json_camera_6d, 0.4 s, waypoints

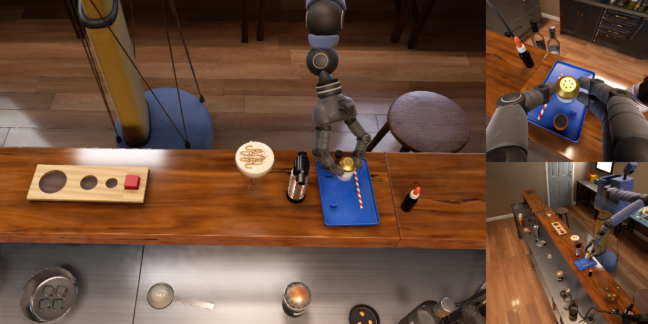R 259 6 1126, 26 95 16, -94 29 -20, 35, tips 0 -30 176, 15 27 178, -15 28 178. Base. Camera 1308, 0 -54 -84
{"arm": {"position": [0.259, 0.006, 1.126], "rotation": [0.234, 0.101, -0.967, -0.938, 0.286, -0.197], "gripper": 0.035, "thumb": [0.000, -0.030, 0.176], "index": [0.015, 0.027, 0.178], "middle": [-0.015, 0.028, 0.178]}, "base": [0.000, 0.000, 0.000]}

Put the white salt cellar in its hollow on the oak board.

{"arm": {"position": [0.282, -0.063, 1.080], "rotation": [0.176, 0.110, -0.978, -0.966, 0.209, -0.150], "gripper": 0.020, "thumb": [0.000, -0.017, 0.173], "index": [0.015, 0.016, 0.176], "middle": [-0.015, 0.020, 0.175]}, "base": [0.000, 0.000, 0.000]}
